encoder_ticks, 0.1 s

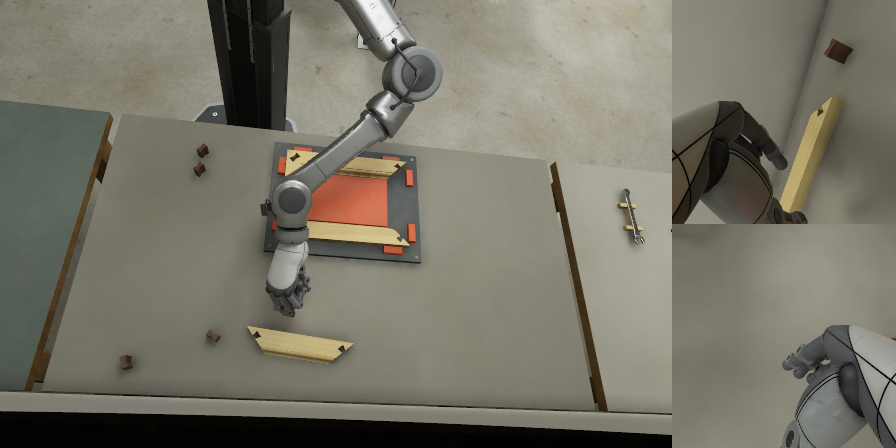R joints 38 23 -35 131 -11 -59 140, 608 -10 558, 44 88 17, 89 -45 2, 104, tips 9 -10 133, 25 112 135, 7 113 135, -11 113 131. L joints 8 66 -38 95 0 -51 52, 579 606 77, 7 53 -84, -99 -5 -12, 29, tips 13 -19 134, 16 -82 135, 7 -47 80, -11 -44 71. Torso joints 884. Base. Camera 772 671 955, -40 -9 -91, -49 86 14
2477,2306,1652,3540,1917,1376,3640,104,9,-10,133,25,112,135,7,113,135,-11,113,131,2142,2796,1618,3132,2048,1463,2637,29,13,-19,134,16,-82,135,7,-47,80,-11,-44,71,884,0,0,2048

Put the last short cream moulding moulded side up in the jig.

2476,2307,1652,3540,1917,1377,3640,104,9,-10,133,25,112,135,7,113,135,-11,113,131,2218,2741,1613,3027,2060,1416,2663,29,14,-20,134,17,-82,135,7,-47,79,-11,-44,71,885,0,0,2048
